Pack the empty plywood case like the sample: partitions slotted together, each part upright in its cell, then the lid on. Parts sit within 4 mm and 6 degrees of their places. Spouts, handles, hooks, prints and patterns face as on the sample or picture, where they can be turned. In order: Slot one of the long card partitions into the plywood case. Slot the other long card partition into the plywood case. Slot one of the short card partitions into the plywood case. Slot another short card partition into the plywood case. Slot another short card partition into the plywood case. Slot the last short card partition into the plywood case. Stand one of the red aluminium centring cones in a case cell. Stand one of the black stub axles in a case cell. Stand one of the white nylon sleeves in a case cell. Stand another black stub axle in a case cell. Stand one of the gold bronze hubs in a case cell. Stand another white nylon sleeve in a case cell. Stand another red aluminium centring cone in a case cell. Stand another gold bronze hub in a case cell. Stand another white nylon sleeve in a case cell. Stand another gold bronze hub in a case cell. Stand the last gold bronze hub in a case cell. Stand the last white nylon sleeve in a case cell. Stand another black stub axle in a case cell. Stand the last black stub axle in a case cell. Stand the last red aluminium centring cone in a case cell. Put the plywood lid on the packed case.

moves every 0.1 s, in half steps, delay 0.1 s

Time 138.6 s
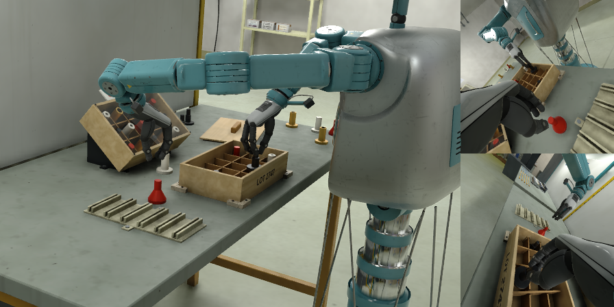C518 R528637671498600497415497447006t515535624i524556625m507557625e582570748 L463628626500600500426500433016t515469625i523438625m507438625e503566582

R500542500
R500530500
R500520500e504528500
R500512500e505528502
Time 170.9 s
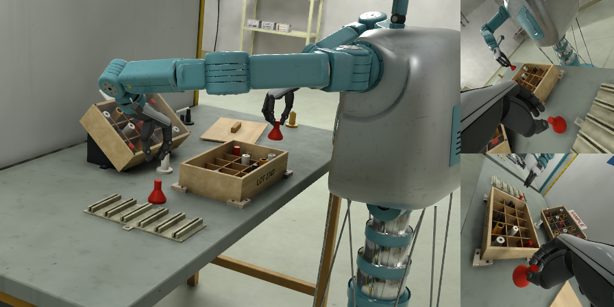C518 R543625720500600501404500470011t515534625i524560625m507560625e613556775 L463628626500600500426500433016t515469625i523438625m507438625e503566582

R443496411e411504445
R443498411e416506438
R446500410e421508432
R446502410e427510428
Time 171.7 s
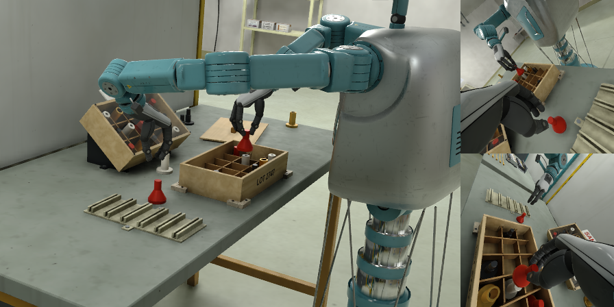C518 R519625682500600500404501470011t515534625i524560625m507560625e582561747 L463628626500600500426500433016t515469625i523438625m507438625e503566582

R483500475t503509498i499493498e487532479
R493500490
R499500497
hold
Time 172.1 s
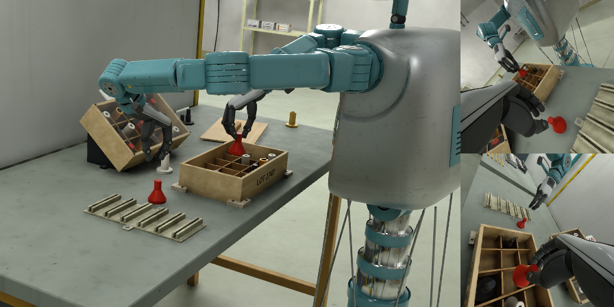C518 R515625677500600500404500471011t515534625i525560625m507560625e580565744 L463628626500600500426500433016t515469625i523438625m507438625e503566582

hold
R501512503498500499500e503522503
R501526503496500498500e506546505
R501542503t501510497i498493498m500498499e508566501
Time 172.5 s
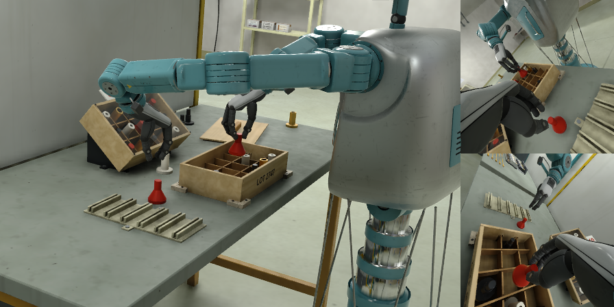C518 R516627678501600499404500470011t516534625i525560625m507560625e581570745 L463628626500600500426500433016t515469625i523438625m507438625e503566582

R501554503e512576499
R500558500e512576492
R500554500e513564490
R500542500e512548492
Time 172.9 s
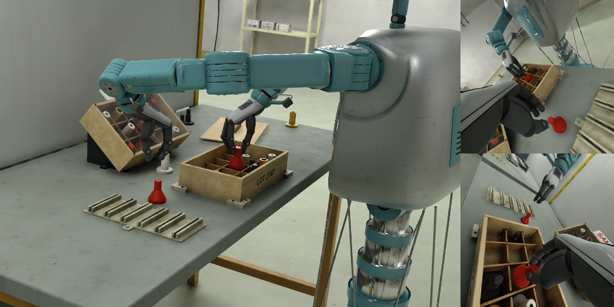C518 R516638678501600499404501470011t515534625i524560626m507560625e583585744 L463628626500600500426500433016t515469625i523438625m507438625e503566582

R500530500e510534493
R500518500
R500510500
R500506500
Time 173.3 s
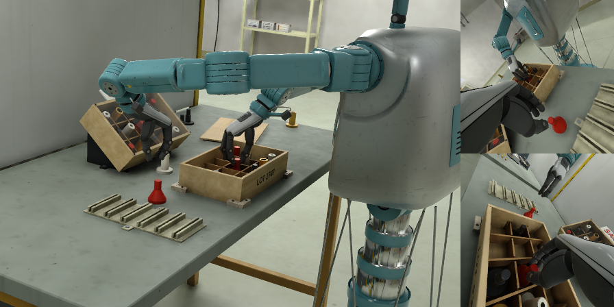C518 R516644678501600499404500470011t515534625i524560626m507561625e585590743 L463628626500600500426500433016t515469625i523438625m507438625e503566582

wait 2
R500502500t502507498i499494498
Rt501502500i500498500m500499500
Rt500499500i500501500m500501500
Rt500499500i500502500m500502500
Rt500498500i500502500m500502500
Rt500498500i500503500m500503500
Rt500497500i500503500m500503500
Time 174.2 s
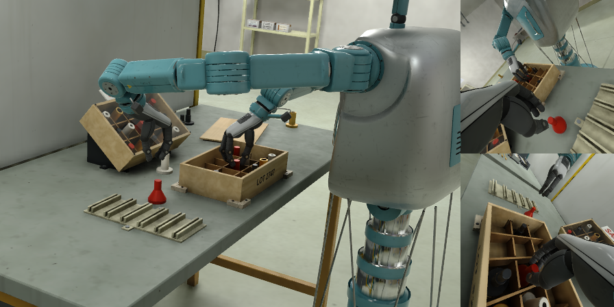C518 R516645678501600499404500470018t515531625i525564626m507564625e585591743 L463628626500600500426500433016t515469625i523438625m507438625e503566582

Rt500497500
R500500500m500500501
R502490501t501500499i499499499m500499500
R501476503
R504464519500504500500t500496500i499504500m500505500
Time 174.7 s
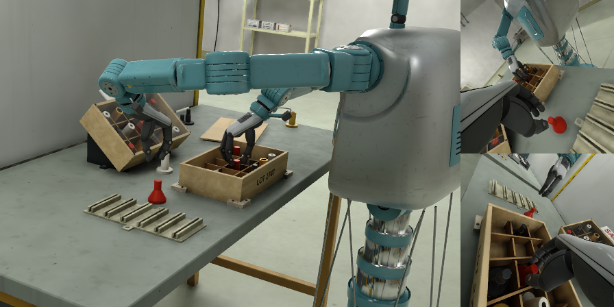C518 R516643678501600499404500471020t515529624i524564625m507564625e584589743 L463628626500600500426500433016t515469625i523438625m507438625e503566582

R514460541500508500500t500495500i500505500
R523468567500512500500
R527480587500516500500
R531490597500518500500e551488567
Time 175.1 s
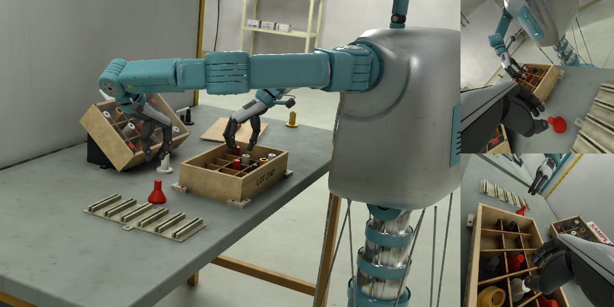C518 R520636691500600499402500479029t515525624i524569625m507569626e591587754 L463628626500600500426500433016t515469625i523438625m507438625e503566582

R533494598500518500500
R533496598501518498500
R532498600501518498500
R532500600500518500500
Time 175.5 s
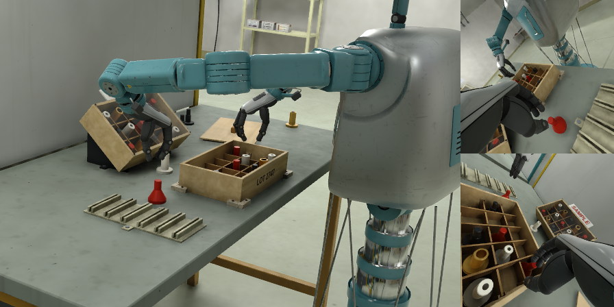C518 R528635713500600499400500493029t515525624i524569625m507569626e604585767 L463628626500600500426500433016t515469625i523438625m507438625e503566582

R532502600500518500500e567488545
R532502600501518498500e565484540
R533502598501518498500e565488536
R531504597500518500500e566490529
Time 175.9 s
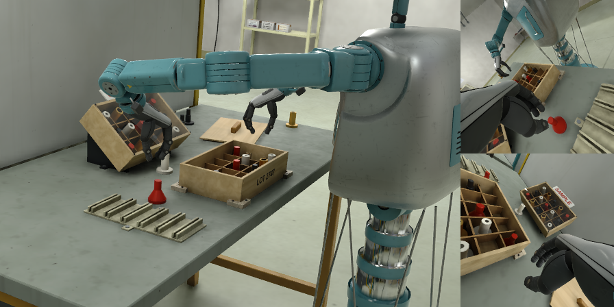C518 R535635735500600499400500506029t515525624i524569625m507569626e619583776 L463628626500600500426500433016t515469625i523438625m507438625e503566582

R530504599502518501500
R532502600502518501500
R532504600501518498500
R532504600501518498500
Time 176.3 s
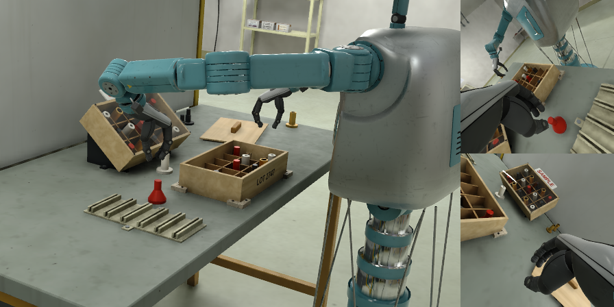C518 R542636756500600499402500520029t515525624i524569625m507569626e634581780 L463628626500600500426500433016t515469625i523438625m507438625e503566582

R533504598500518500500
R533504598500518500500e549486509
R532504600500518500500e543486506
R532502600500518500500e538488504
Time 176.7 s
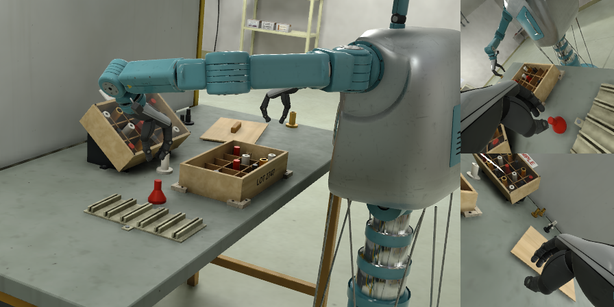C518 R550637778500600499406500533029t515525624i524569625m507569626e644578782 L463628626500600500426500433016t515469625i523438625m507438625e503566582

R532504600500518500500e530488502
R532504600503518499500
R530502599503518499500
R531502597500518500500
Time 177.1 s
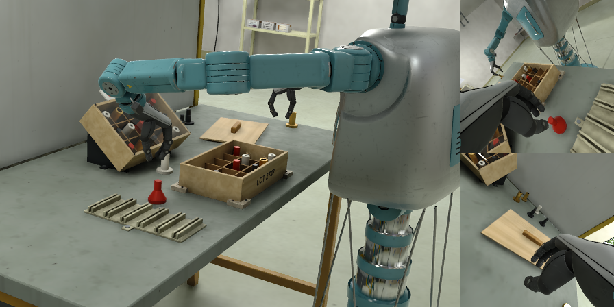C518 R557637799500600500411500545029t515525624i524569625m507569626e650576782 L463628626500600500426500433016t515469625i523438625m507438625e503566582

R533504598500518500500
R532504600502518501500
R532504600502520501500
R533504598500518500500
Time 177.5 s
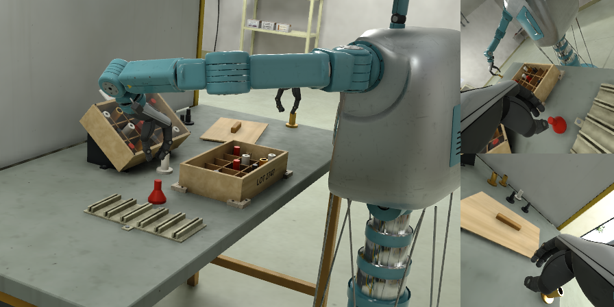C518 R564638821500600499418500558029t515525624i524569625m507569626e651577782 L463628626500600500426500433016t515469625i523438625m507438625e503566582

R532504595501518498500
R526502584503516499500
R520502568502512501500e478498501
R515506546502508501500
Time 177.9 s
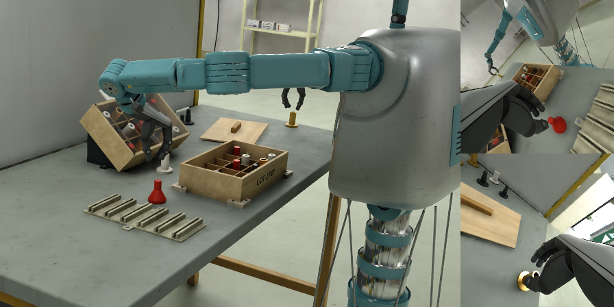C518 R570639839500600499425500566029t515525624i524569625m507569626e647577782 L463628626500600500426500433016t515469625i523438625m507438625e503566582

R508508526
R504508511500502500500
hold
R500502500
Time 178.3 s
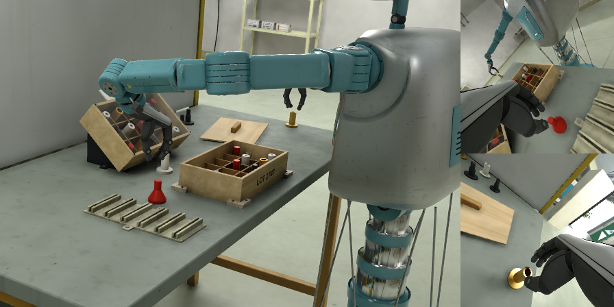C518 R572640843500600500427500568029t515525624i524569625m507569626e645578782 L463628626500600500426500433016t515469625i523438625m507438625e503566582

hold
hold
R500508500
R500522500
R498530499501500498500
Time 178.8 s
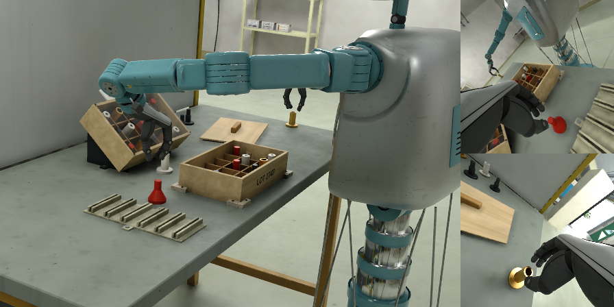C518 R572643843500600500427500568029t515525624i524569625m507569626e644579782 L463628626500600500426500433016t515469625i523438625m507438625e503566582

R498530499
R498520499
hold
hold
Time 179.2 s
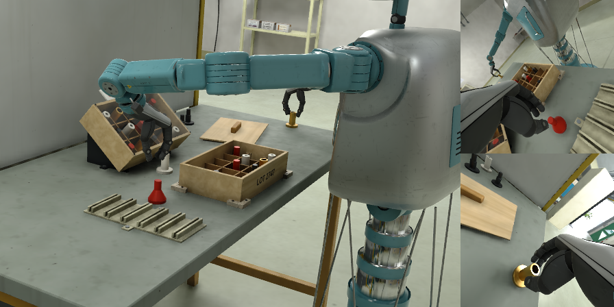C518 R571647842501600500427500568029t515525624i524569625m507569626e643581782 L463628626500600500426500433016t515469625i523438625m507438625e503566582

R500500500t500501500m500499500
Rt500505500i500496500m500494500
hold
Rt500505500i500496500m500494500
Rt500504500i500496500m500494500
Rt500499500i500496500m500499499
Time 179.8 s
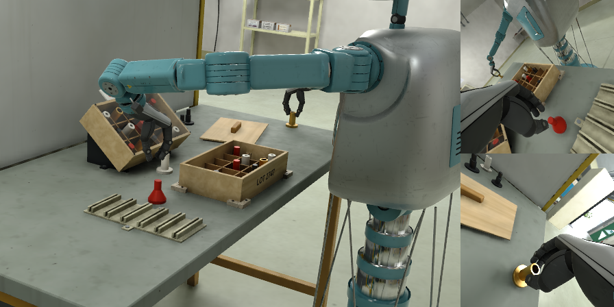C518 R571647842501600500427500568020t515529624i524565625m507564626e643581782 L463628626500600500426500433016t515469625i523438625m507438625e503566582

Ri500496500
Ri500495500
Rt500502500i499500500
Rt501508498i499499499m499497499
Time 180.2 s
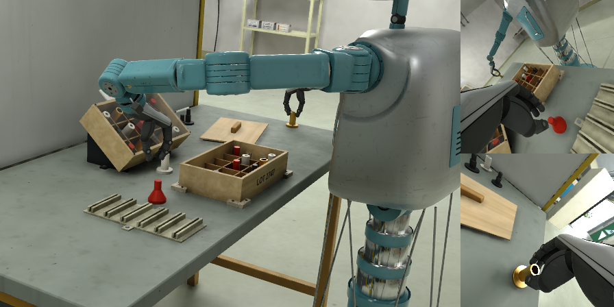C518 R571647842501600500427500568020t515527625i524561626m507563625e643581782 L463628626500600500426500433016t515469625i523438625m507438625e503566582

Rt501510498i499499499m499496499
Ri500497499
Rt501509498i500495499m500495499
Rt500510497m500495498
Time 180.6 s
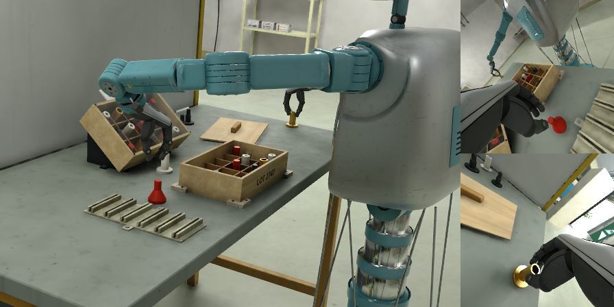C518 R571647842501600500427500568017t515530624i524562625m506563625e643581782 L463628626500600500426500433016t515469625i523438625m507438625e503566582

hold
Rt500511497i499495498m500494498
R500496500
R500488500
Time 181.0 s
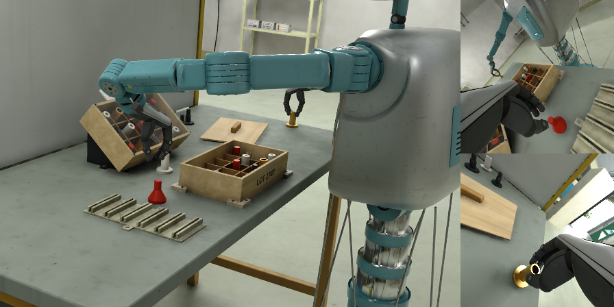C518 R571647842501600500427500568016t515530624i524561625m506562625e643581782 L463628626500600500426500433016t515469625i523438625m507438625e503566582

R497482492502498501500
R490482478502492501500
R481482454500484500500
R472482431498476499500t501512497i499495499
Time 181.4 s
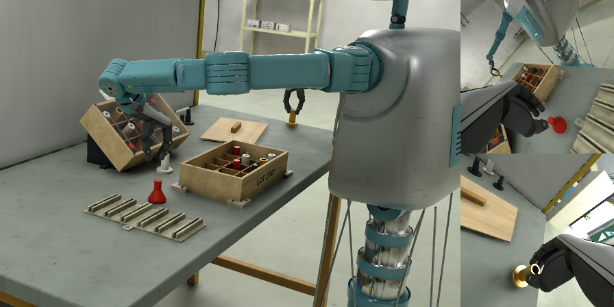C518 R570644839500600501424500565016t515530624i524561625m506562625e646579782 L463628626500600500426500433016t515469625i523438625m507438625e503566582

R464482414500468500500t501514496i499494498m500492497
R460482403500464500500t502515496i499493498e513488501
R460484399498464499500e506488501
R460482399497464501500e497494501
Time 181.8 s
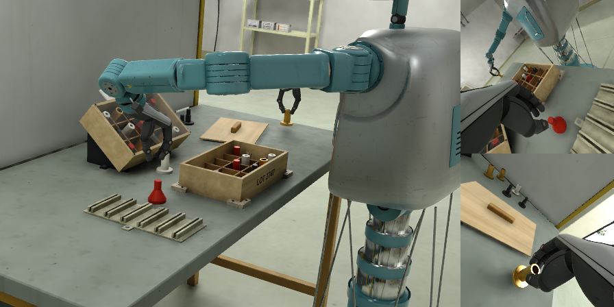C518 R562640820500600501411500545016t515530624i524560625m507562625e649577782 L463628626500600500426500433016t515469625i523438625m507438625e503566582

R459484401497464501500e491498500
R457482400500464500500
R458482398500464500500
R459482401500464500500
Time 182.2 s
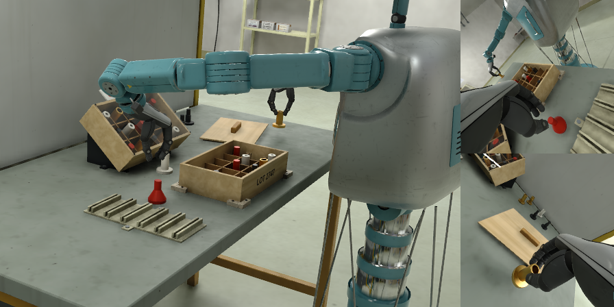C518 R553637798500600501402500519016t515530624i524560625m507562625e646577782 L463628626500600500426500433016t515469625i523438625m507438625e503566582

R459482401498464499500
R459482401498464499500e461496498
R457482400499464502500e453496497
R460484399500464500500e450500493
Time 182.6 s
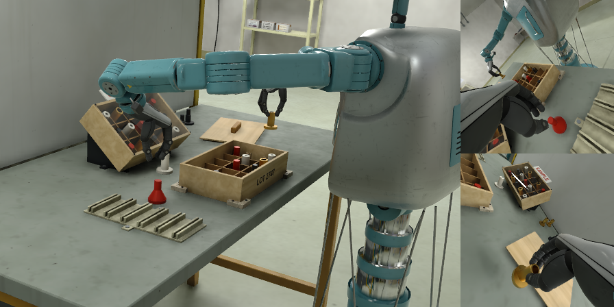C518 R543633777500600501400500492016t515530624i524560625m507562625e637577782 L463628626500600500426500433016t515469625i523438625m507438625e503566582

R460482399498464499500e443500490
R459482401498464499500e440500487
R459484401500464500500m499491496e436500482
R457482400499464502500e434500477
